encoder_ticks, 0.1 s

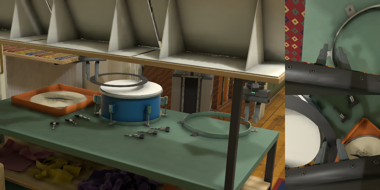R joints 105 47 -117 113 -71 3 -56, 472 -340 982, 0 0 -100, 50 -87 0, 22. L joints 94 44 -125 111 -53 -15 -42, 482 314 877, 14 -3 -99, -25 -97 0, 24. Torso joints 799. Base. Camera 2031 296 1386, -93 -25 -27, -27 96 3
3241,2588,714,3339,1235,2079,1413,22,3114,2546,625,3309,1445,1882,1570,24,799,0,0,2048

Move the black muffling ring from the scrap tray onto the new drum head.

3221,2523,737,3334,1239,2078,1475,0,3114,2546,625,3309,1445,1882,1570,24,799,0,0,2048
